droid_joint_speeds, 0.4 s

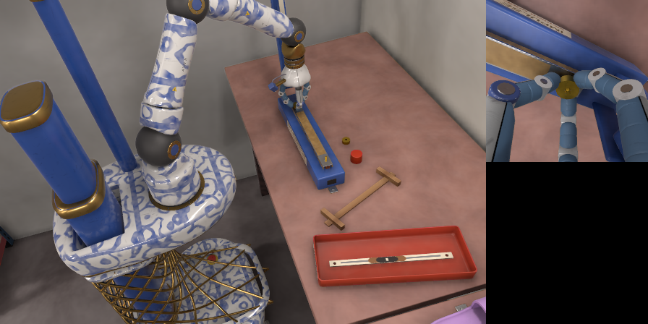R joints -40 32 -24 100 16 51 -71, 499 174 860, 0 0 -100, 17 99 0, 17, tips 0 -16 146, 16 7 146, -13 10 146. Torso joints 459. Camera 130 -788 1662, 11 70 -71, 94 -30 -15

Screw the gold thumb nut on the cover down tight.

[0.00, 0.00, 0.00, 0.00, 0.00, 0.00, 0.00, 0.84, -0.003, -0.071, 0.036, 0.092, 0.024, 0.057, -0.062, 0.071, 0.054, 0.000]
